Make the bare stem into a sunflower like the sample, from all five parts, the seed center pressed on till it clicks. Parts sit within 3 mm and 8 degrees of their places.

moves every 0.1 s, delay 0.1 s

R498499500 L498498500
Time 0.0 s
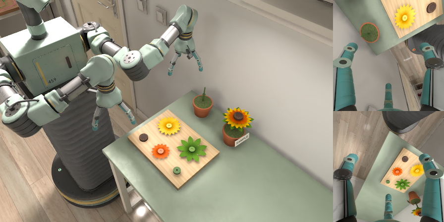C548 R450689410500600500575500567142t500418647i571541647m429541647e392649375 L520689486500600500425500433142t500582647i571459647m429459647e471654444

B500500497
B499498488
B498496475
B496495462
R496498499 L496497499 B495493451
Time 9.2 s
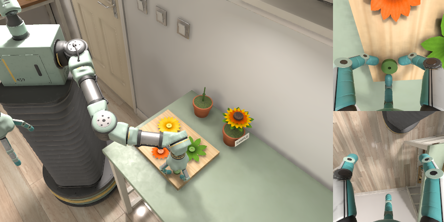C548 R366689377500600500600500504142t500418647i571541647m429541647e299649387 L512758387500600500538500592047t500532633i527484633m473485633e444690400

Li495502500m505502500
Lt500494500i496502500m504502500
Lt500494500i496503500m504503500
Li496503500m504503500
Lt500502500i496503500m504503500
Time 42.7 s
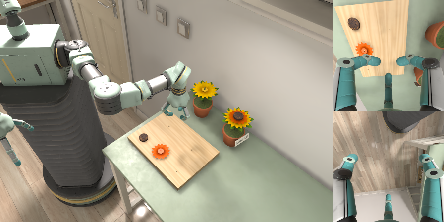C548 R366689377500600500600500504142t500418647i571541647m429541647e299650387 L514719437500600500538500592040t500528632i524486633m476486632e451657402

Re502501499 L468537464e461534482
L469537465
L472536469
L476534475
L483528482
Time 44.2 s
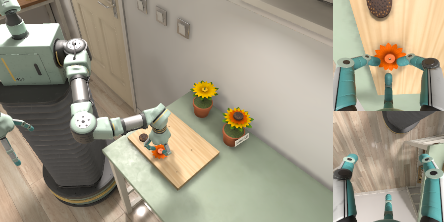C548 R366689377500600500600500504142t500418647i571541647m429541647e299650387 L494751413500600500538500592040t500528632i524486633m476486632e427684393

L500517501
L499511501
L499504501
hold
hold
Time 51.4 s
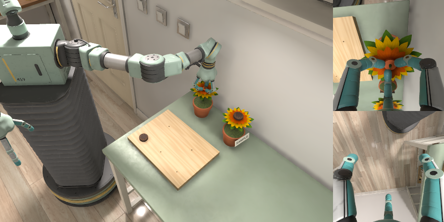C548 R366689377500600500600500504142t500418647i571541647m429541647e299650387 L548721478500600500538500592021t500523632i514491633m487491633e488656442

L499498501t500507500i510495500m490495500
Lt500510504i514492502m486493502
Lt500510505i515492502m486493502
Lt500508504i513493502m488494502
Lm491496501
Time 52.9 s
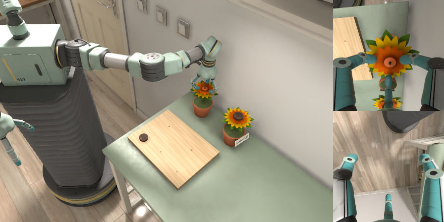C548 R366689377500600500600500504142t500418647i571541647m429541647e299650387 L548718479500600500538500592056t500535633i532482636m468482636e488655442

L487475494m502501499
L474479486
L461486477i499500500
L451492472
L447498469
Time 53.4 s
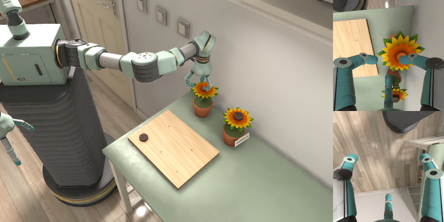C548 R366689377500600500600500504142t500418647i571541647m429541647e299650387 L538709473501600500538500592051t500533634i529483635m471483635e482648434

L445502469
L445507469
L446511470
L447516470
L449520471
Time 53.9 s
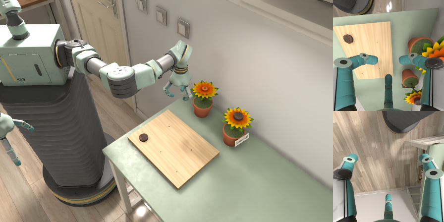C548 R366689377500600500600500504142t500418647i571541647m429541647e299650387 L514712458501600500538500592051t500533634i529483634m471483635e464647413

L450525472
L452530473
L454533474
L456535475e455532477
L457537476e452533479
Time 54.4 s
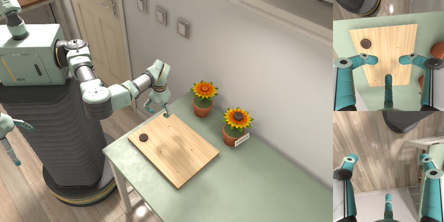C548 R366689377500600500600500504142t500418647i571541647m429541647e299650387 L492725445501600500538500592051t500533634i529483634m471483635e444657398

L457538476
L461537479
L468533483
L477528488
L486522493
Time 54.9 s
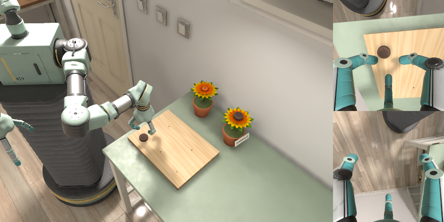C548 R366689377500600500600500504142t500418647i571541647m429541647e299649387 L475742434500600500538499592051t500533634i529483634m471483635e423672391

L492515497
L497507499
hold
L499499501
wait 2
L499507501
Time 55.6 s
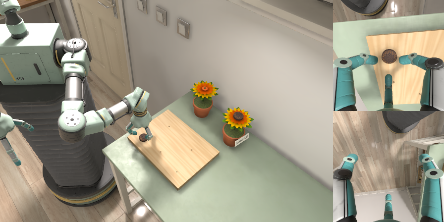C548 R366689377500600500600500504142t500418647i571541647m429541647e299649387 L473748433500600500538500592051t500533634i529483634m471483635e418679391

L500516501
L500522501
L500522501
L499517501
L499511501
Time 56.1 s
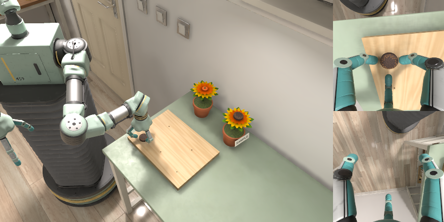C548 R366689377500600500600500504142t500418647i571541647m429541647e299649387 L473755433500600500538500592051t500533634i529483634m471483635e417686392

L499505501
hold
hold
Lt500496498i497502498m504502498
Li496503498
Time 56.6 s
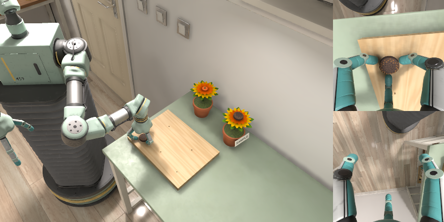C548 R366689377500600500600500504142t500418647i571541647m429541647e299649387 L473758433500600500538500592051t500533634i529483634m471483634e417690393

Lt500496499m504502499
Li495503500m505503500
Lt500503501
Li500500499m502501500
Lt500494497i490505494m510505494
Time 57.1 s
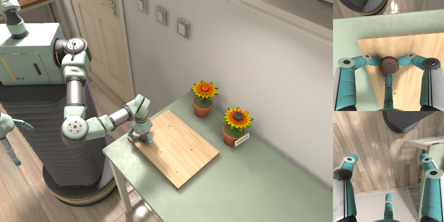C548 R366689377500600500600500504142t500418647i571541647m429541647e299649387 L473758433500600500538500592042t500531634i524486633m476487633e417690393

Lt500485492i480511486m520511486
L499498501t500479488i474514480m525514479
L499495501t500481490i476514482m524513481
L500490501
L502482502t500483491i479513485m524512483
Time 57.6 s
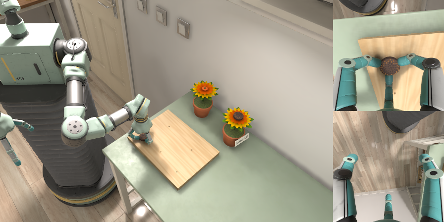C548 R366689377500600500600500504142t500418647i571541647m429541647e299649387 L473758433500600500538500592037t500530632i522487631m477488632e417689393

L507474503t500486494i483511489m519509488
L517467505t500487494i484510490
L527463507
L537461510e540463504
L543461512
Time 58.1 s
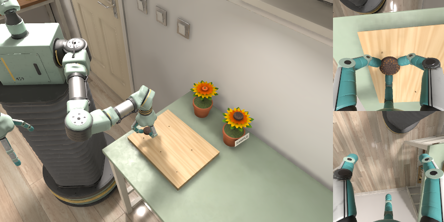C548 R366689377500600500600500504142t500418647i571541647m429541647e299649387 L480745434500600500538500592037t500530633i522487631m478488632e424679392

L547462513
L548462513
L549463513
L549464513
L550465514
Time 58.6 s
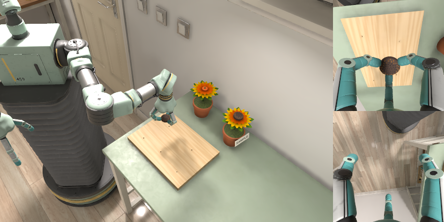C548 R366689377500600500600500504142t500418647i571541647m429541647e299650387 L500730439500600500538500592037t500530633i522487631m478488632e445664398

L550466516
L550468519i484511490m519508489
L550471523
L548476528
L546480532t500486493i482511488m519509488
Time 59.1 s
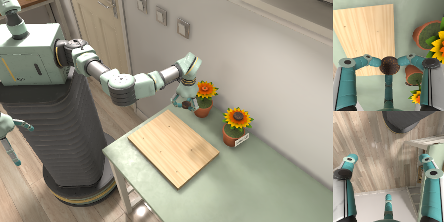C548 R366689377500600500600500504142t500418647i571541647m429541647e299650387 L525715448499600500538500592038t500530633i522487631m478488632e464654411

L539486534t500484491i480513485m522510485
L531492532t500482490i477514483m524512483
L521496526t500481489i476514482m525512481
L514498519
L507498511
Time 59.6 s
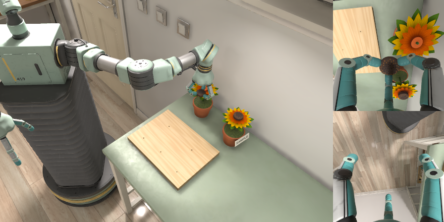C548 R366689377500600500600500504142t500418647i571541647m429541647e299650387 L541711461499600500538500592037t500529632i522487631m478488632e479651428

hold
hold
hold
L502500510
L505502519
L508504529
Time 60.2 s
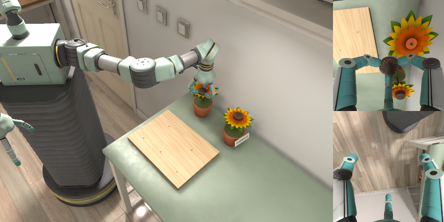C548 R366689377500600500600500504142t500418647i571541647m429541647e299650387 L543711463500600500538500592037t500529632i522487631m478488632e481652431

L510506534
L510506533
L508507528
L504507518
L501507509
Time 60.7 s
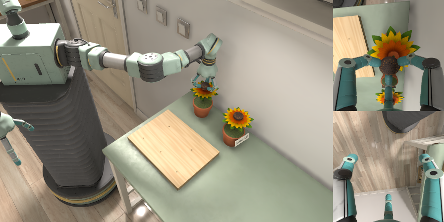C548 R366689377500600500600500504142t500418647i571541647m429541647e299650387 L547714477500600500538500592037t500529632i522487631m478488632e487654441

L499506503
L499505501
L499504501
L499503502
L499503502
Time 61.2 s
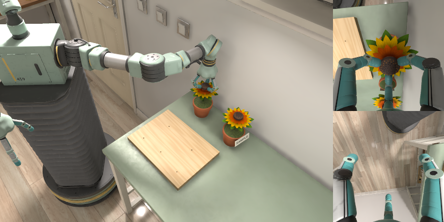C548 R366689377500600500600500504142t500418647i571541647m429541647e299650387 L548718479500600500538500592037t500529632i522487631m478488632e488656442

L498503501
hold
hold
hold
L499500501
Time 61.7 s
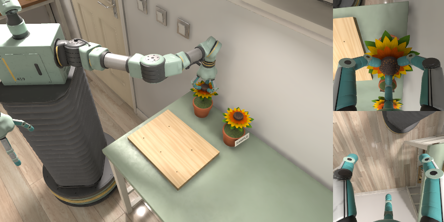C548 R366689377500600500600500504142t500418647i571541647m429541647e299650387 L548719479500600500538500592037t500529632i522487631m478488632e488656442

L499502501
L499504501
L499505501
L499507501
L500508501i477515483m526511482
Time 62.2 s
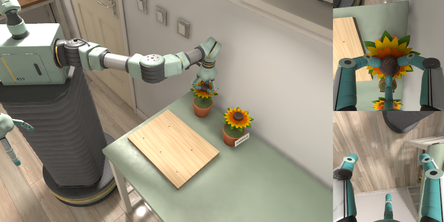C548 R366689377500600500600500504142t500418647i571541647m429541647e299650387 L548720479500600500539500592037t500529632i522487631m478488632e488657442

L499508501
Lt500482491i476514483m524513482
hold
hold
L500504502
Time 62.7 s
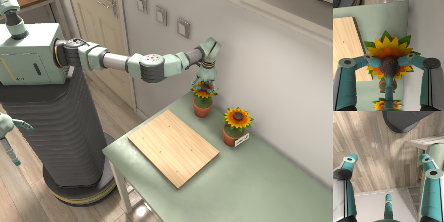C548 R366689377500600500600500504142t500418647i571541647m429541647e300650387 L548720479500600500539500592037t500529632i522487630m477489631e489657443

L500500502
L500498501
L499496501
hold
hold
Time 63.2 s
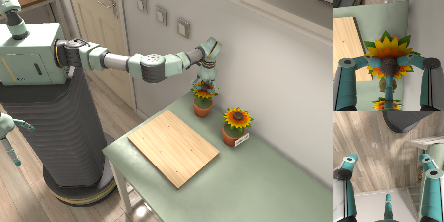C548 R366689377500600500600500504142t500418647i571541647m429541647e299650387 L548720479500600500538500592037t500529632i521487631m477489631e488657443

hold
L499498501t500490496i487508493m514507492
Lt500500499i499500500m501500500
Lt500502500i501500500m499500500
Lt500503500i502499500m498499500
L499496501t500503501i503499500m497499500
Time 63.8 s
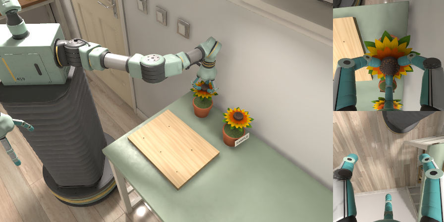C548 R366689377500600500600500504142t500418647i571541647m429541647e299650387 L548720479500600500538500592040t500531632i523486631m476488632e488657442

L499493501t500505504i507496506m493495506
L499489501t500505506i510495509m492494507
L498484501i507496507m494495506
L497477502i503499503
L494471502t500501502
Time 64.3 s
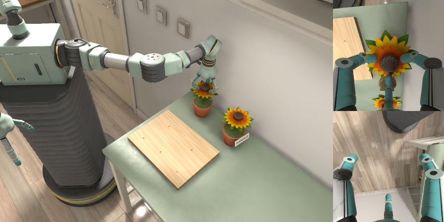C548 R366689377500600500600500504142t500418647i571541647m429541647e299650387 L548717479500600500538500592058t500537638i532481639m468482639e488655442

L487465502t500499500
L479462502
L474466502t500500499
L473473502t500501501
L478481502
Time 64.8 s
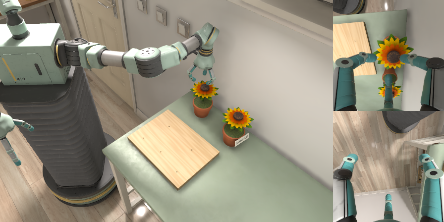C548 R366689377500600500600500504142t500418647i571541647m429541647e299650387 L542702479500600500538500592059t500537639i533481640m467482639e485646439

L484486502
L490492502
hold
hold
L499498501
